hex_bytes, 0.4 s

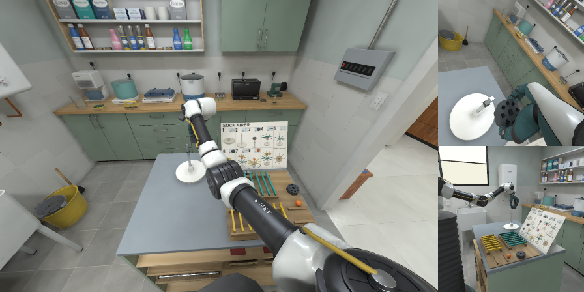R -124 430 645, -1 100 -2, -55 2 83, 55, tips 15 12 124, 24 81 125, 6 81 125, -10 43 56, -22 42 51. Base. Camera 692, 0 60 80, 100 0 0

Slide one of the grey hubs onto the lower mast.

9EF9238777F07BC53F952800800800800800800800800800800800800800800800800800800
